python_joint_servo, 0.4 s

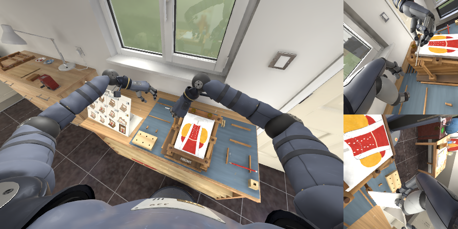R joints 67 22 -71 91 89 -76 -129, 524 33 1079, 49 51 -71, -86 14 -49, 0, tips 15 39 123, 24 50 125, 7 50 125, -10 42 56, -22 41 51. L joints 55 48 -54 83 106 -59 -54, 589 186 1087, 9 -25 -96, -32 91 -26, 40, tips 15 -19 125, 24 -74 126, 6 -75 125, -10 -40 66, -21 -39 59. Torso joints 854. Base. Head 6 52. Camera 125 7 1558, 61 6 -79, 11 -99 0
right.servo_j([1.162, 0.391, -1.245, 1.581, 1.546, -1.323, -2.251])
right.gripper.move(0.000)
right.move_thumb(0.015, 0.039, 0.123)
right.move_index(0.024, 0.050, 0.125)
right.move_middle(0.007, 0.050, 0.125)
right.move_ring(-0.010, 0.042, 0.056)
right.move_little(-0.022, 0.041, 0.051)
left.servo_j([0.954, 0.833, -0.941, 1.451, 1.846, -1.026, -0.940])
left.gripper.move(0.040)
left.move_thumb(0.015, -0.019, 0.125)
left.move_index(0.024, -0.074, 0.126)
left.move_middle(0.006, -0.075, 0.125)
left.move_ring(-0.010, -0.040, 0.066)
left.move_little(-0.021, -0.039, 0.059)
torso.move(0.854)
base.move(0.000, 0.000, 0.000)
head.move(0.105, 0.909)

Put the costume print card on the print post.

right.servo_j([1.109, 0.417, -1.237, 1.582, 1.547, -1.277, -2.320])
right.move_thumb(0.020, 0.073, 0.103)
right.move_index(0.019, 0.032, 0.116)
right.move_middle(0.004, 0.032, 0.114)
right.move_ring(-0.010, 0.042, 0.057)
right.move_little(-0.021, 0.041, 0.052)
left.servo_j([0.954, 0.833, -0.941, 1.452, 1.845, -1.025, -0.939])
left.move_thumb(0.016, -0.019, 0.124)
